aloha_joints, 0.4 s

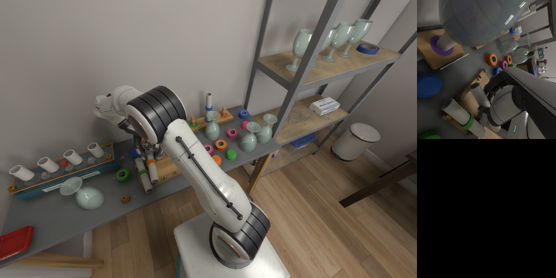R joints -24 40 80 -49 109 66, 542 190 95, -48 20 -85, 7 -96 -27, 25, tips 23 45 175, 33 93 177, 8 90 179, -14 58 82, -30 58 75. Torso joints 460. Base. Camera 12 124 763, 58 -28 -76, -44 -90 0
[-0.425, 0.701, 1.392, -0.853, 1.909, 1.152, 0.19, 0.023, 0.045, 0.175, 0.033, 0.093, 0.177, 0.008, 0.090, 0.179, -0.014, 0.058, 0.082, -0.030, 0.058, 0.075, 0.460, 0.000, 0.000, 0.000]

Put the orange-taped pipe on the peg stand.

[-0.427, 0.630, 1.422, -0.867, 1.911, 1.144, 0.08, 0.024, 0.084, 0.159, 0.031, 0.074, 0.171, 0.007, 0.065, 0.167, -0.015, 0.060, 0.080, -0.030, 0.059, 0.073, 0.461, 0.000, 0.000, 0.000]
